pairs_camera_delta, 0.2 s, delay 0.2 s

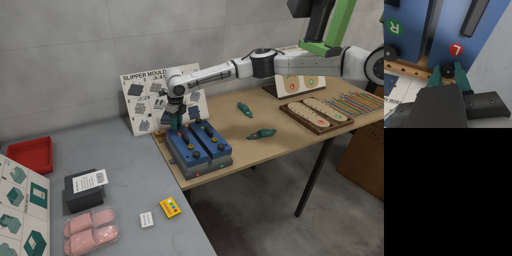R -70 -12 1102, -1 81 58, -56 48 -68, 29. Base. Camera 717, 1 -81 -58

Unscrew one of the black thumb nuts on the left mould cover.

position x=+0 y=+0 z=+0 rotation rx=+0.2 ry=-18.0 rz=-13.0 grip=+15
